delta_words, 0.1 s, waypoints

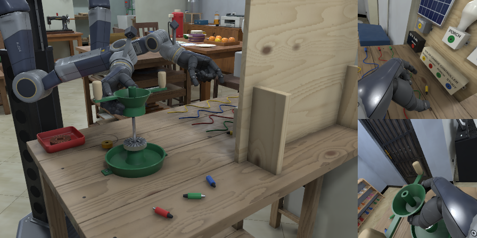R -116 233 707, 60 49 -63, -73 0 -68, 49, tips 14 13 125, 23 77 125, 6 77 125, -10 43 56, -22 41 51. L 96 238 966, 29 60 -75, -93 0 -36, 50, tips 15 -2 124, 15 -91 126, 6 -43 74, -10 -40 66, -22 -39 59. Base. Camera 1209, 0 36 93, 100 0 0

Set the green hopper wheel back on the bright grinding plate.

R left 1 down 20 away 1 ccw 2 close 15t505531493i499484497m499485496r500500500l501500500 L left 1 up 1 tipaway 0 close 1t500500500i500500500m500500499r500500500l501500499 B500500500
